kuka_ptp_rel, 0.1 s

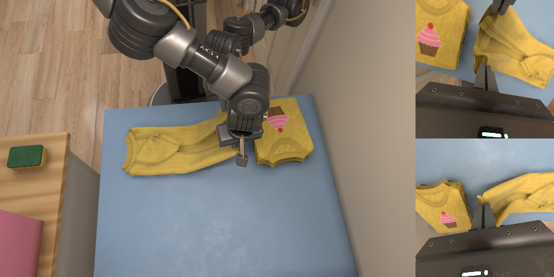R joints 76 -20 -122 44 -63 14 -21, 511 62 910, -9 0 -100, 1 -100 0, 3. L joints 12 11 -55 113 15 -103 42, 392 62 913, 26 0 -97, 1 -100 0, 2. Torso joints 910. Camera 808 -74 1687, -39 7 -92, 22 98 -1

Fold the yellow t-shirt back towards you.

R: PTP_REL {A1 0.22, A2 -0.31, A3 -0.61, A4 0.15, A5 0.04, A6 0.22, A7 -1.24}
R: GRIP(0.7)
L: PTP_REL {A1 0.39, A2 -0.47, A3 -0.37, A4 -0.34, A5 0.20, A6 -0.67, A7 1.42}
L: GRIP(0.0)
